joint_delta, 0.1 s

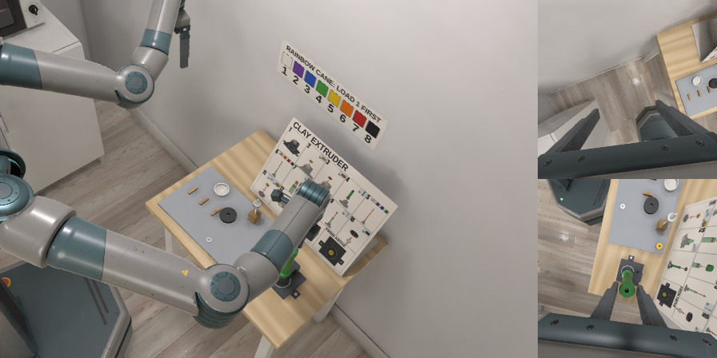R joints 74 50 -82 77 -99 84 98, 678 -424 200, -1 0 -100, 95 33 -1, 42. L joints 66 -23 51 87 -64 -116 -50, 675 308 310, 0 0 -100, 0 -100 0, 128. Torso joints 806. Base. Camera 146 -857 1434, 39 44 -81, 85 -51 13

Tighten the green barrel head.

R511501479500508489122500 L499500500500500501500500 B500500500
